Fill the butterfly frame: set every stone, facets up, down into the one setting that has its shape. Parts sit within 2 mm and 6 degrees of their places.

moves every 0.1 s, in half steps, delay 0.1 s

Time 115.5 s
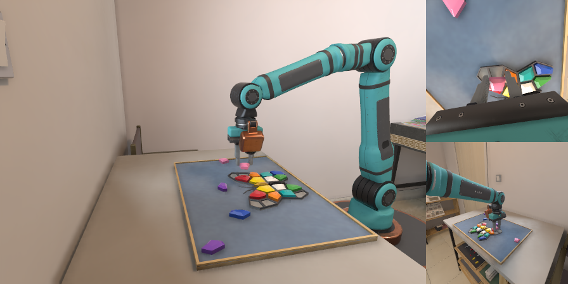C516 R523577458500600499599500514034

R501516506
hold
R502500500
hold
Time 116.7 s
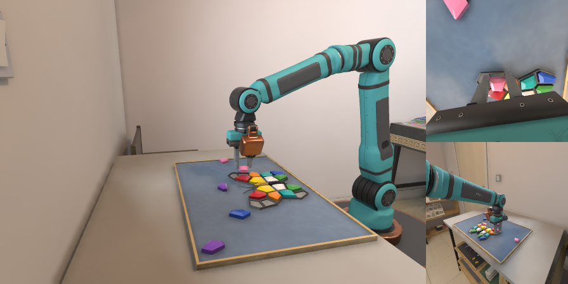C516 R523580459500600500599500517034

R502520502500502500500
R502526502
R502520502
R502512500
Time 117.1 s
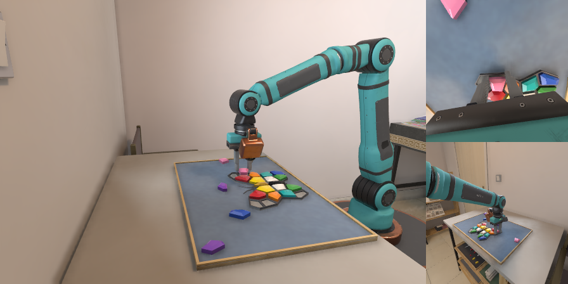C516 R523583459500600500599500516034

R502504500500500500510
R502500500500500500506
hold
hold
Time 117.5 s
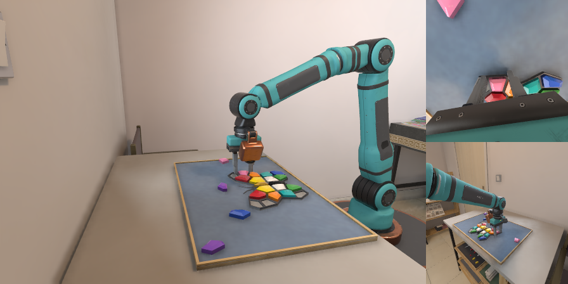C516 R523585459500600500599500516044

R502494500
R502476500
R500458502500502500500
R496450510500514500500
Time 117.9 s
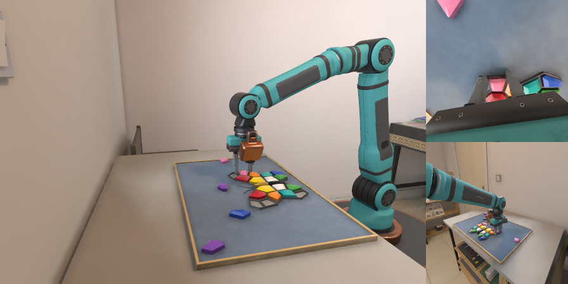C516 R523584459500600500599499516040

R488460522500530500507
R476476543500558500500
R464488561500584502500
R457496574500600500500
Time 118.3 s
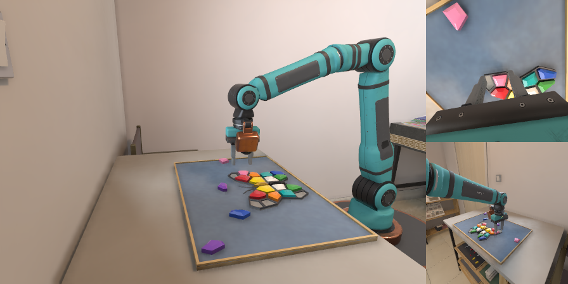C516 R521577462501600500600499501047

R455496578500608500500
R456496579500608500500
R457496579501608502500
R456498578501608502500
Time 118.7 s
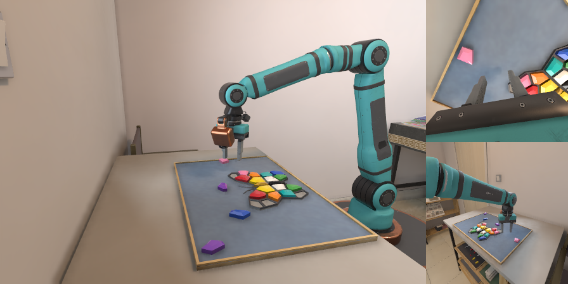C516 R514577474501600499583499444047

R456500573501604501500
R463504563502586501500
R475510545502564501500
R488514525502536501500
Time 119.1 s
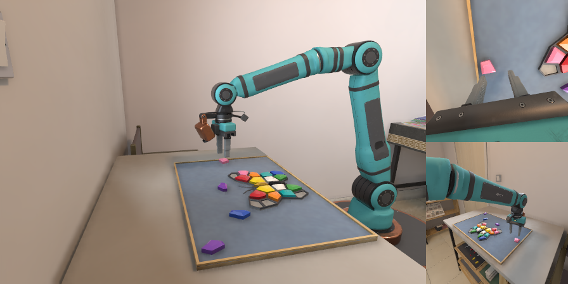C516 R506577487500600499537499407047

R495518511
R500512502500504500500
hold
hold
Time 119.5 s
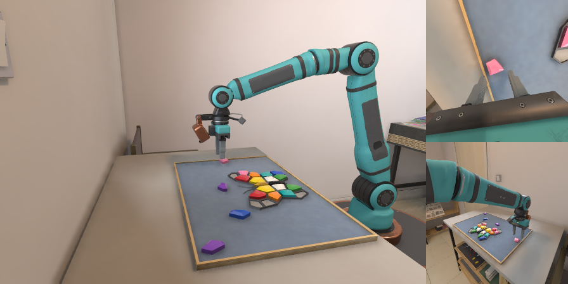C516 R504580490500600500522500402047

hold
R502512500
R502524500
R502528500
R502522498
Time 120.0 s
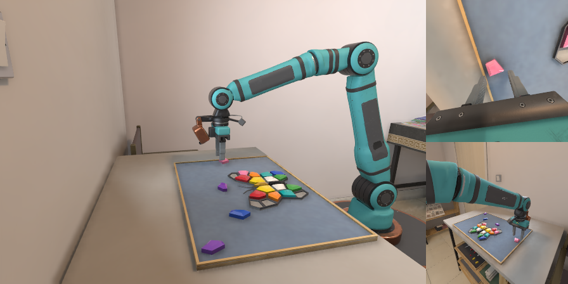C516 R504582490500600500522500402047

hold
R502502498500500500460
R502498500500500500460
R502496500500500500460
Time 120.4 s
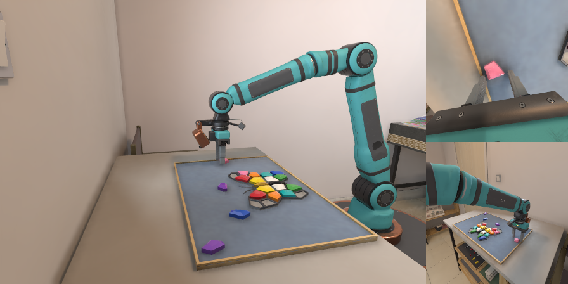C516 R504585490500600500522500402042

R502498500500500500490
R502494500500500500490
R502476500500500500490
R503456497500498500500
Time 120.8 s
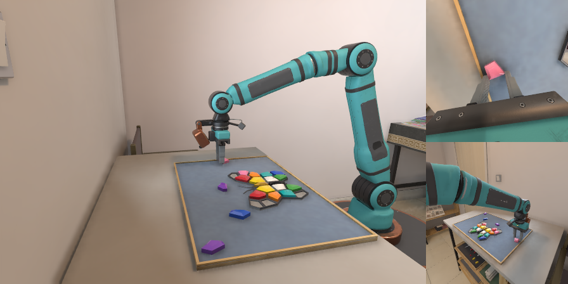C516 R504585490500600500522500402034

R509442479500490500500
R518444455500478500500
R530462415500456500500
R543480379500438500500
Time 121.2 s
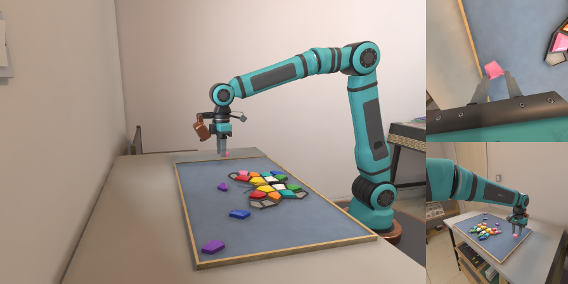C516 R506577486500600500529500404034

R552494353500426500500
R556496343500422500500
R557496343499420502500
R558496343497418500500
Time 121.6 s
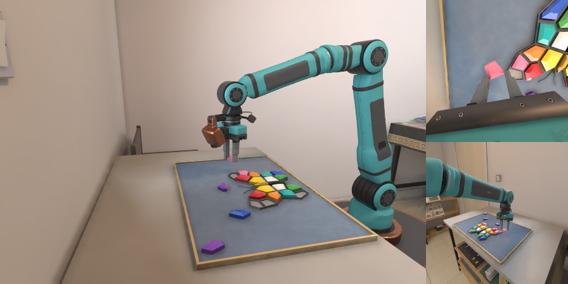C516 R514576462500600501565501424034

R557498344497418500500
R556498344499420498500
R556500345499420498500
R557498345499420498500
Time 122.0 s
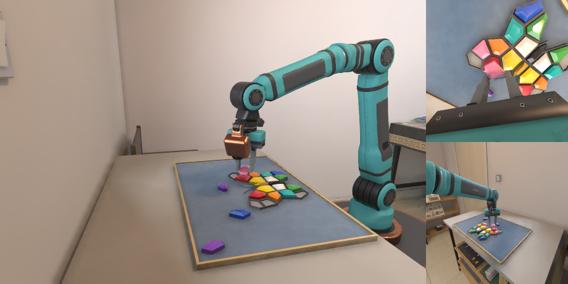C516 R523575436500600501593500462034

R557498343497420499500
R554498350498422500500
R545506375498436500500
R534512409498452500500
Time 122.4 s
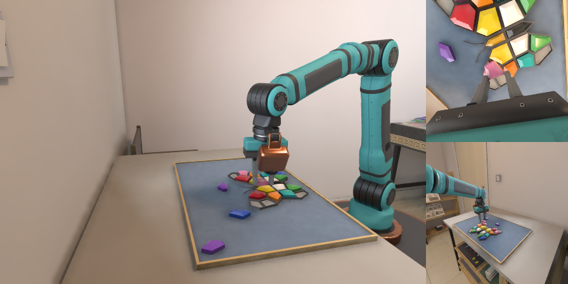C516 R532576410500600501600500508034

R520520450498474498500
R508524479
hold
hold
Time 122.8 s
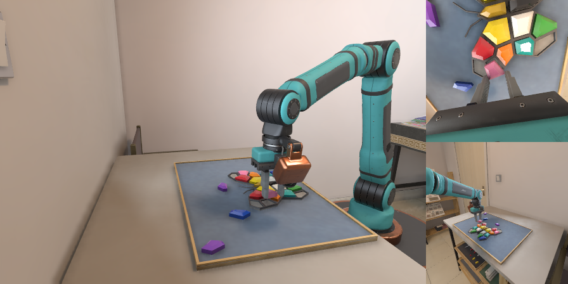C516 R535579401500600500597499523034

R501500502
hold
hold
hold
R501496502500498502500
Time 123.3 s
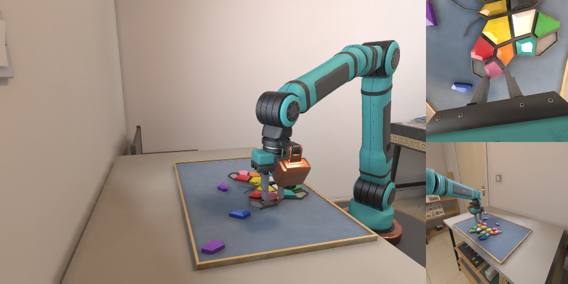C516 R535580401501600500597499523034

R501496504
hold
R501496504500500500500
hold
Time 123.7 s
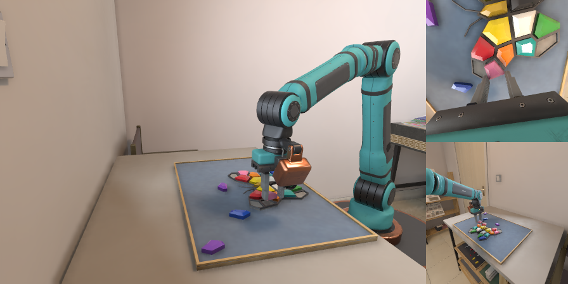C516 R535580401500600500597500524034

hold
R502508500500502500500
R502520500
R500526500
R500522502
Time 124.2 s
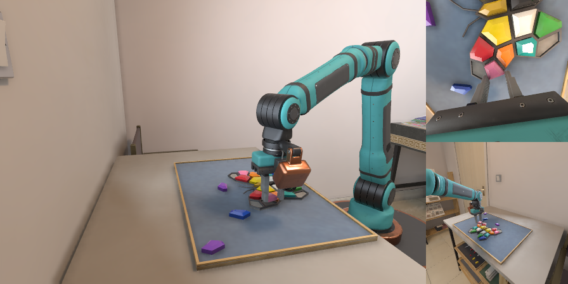C516 R535582401500600500597500523034

hold
R501504502500500500510
R501500502500500500506
hold
hold
